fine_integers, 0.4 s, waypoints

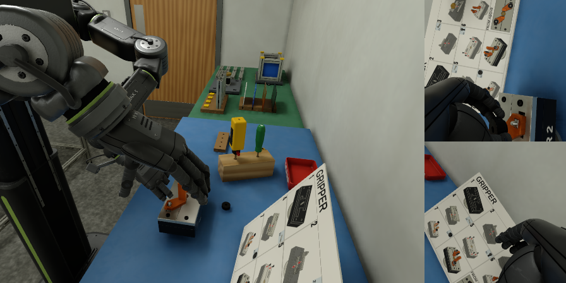R 554 -363 348, 0 0 -100, 97 26 0, 81, tips 13 -10 103, 18 89 104, 3 90 105, -11 90 102, -24 88 86. L 459 -152 136, 26 37 -89, -82 57 -1, 19, tips 14 -26 104, 20 -56 105, 5 -59 105, -8 -35 47, -18 -35 43. Base. Camera 653 -596 570, -13 85 -51, 99 16 3
55432,-36261,34752,-19102,-24931,16,8060,1264,-1041,10328,1770,8904,10425,333,8968,10526,-1053,9002,10214,-2367,8794,8570,45902,-15221,13558,-12543,23941,2972,1922,1358,-2574,10402,2007,-5581,10458,544,-5933,10530,-810,-3538,4749,-1816,-3516,4304,0,0,0

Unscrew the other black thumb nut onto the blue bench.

55436,-36134,34821,-19109,-24940,30,8060,1252,-1034,10329,1776,8898,10428,330,8961,10528,-1056,8989,10218,-2367,8784,8577,40692,-15335,8153,-6550,25946,1602,451,1387,-3849,10000,1866,-5094,10323,530,-5127,10300,-820,-3472,4813,-1775,-3430,4365,-2,12,2
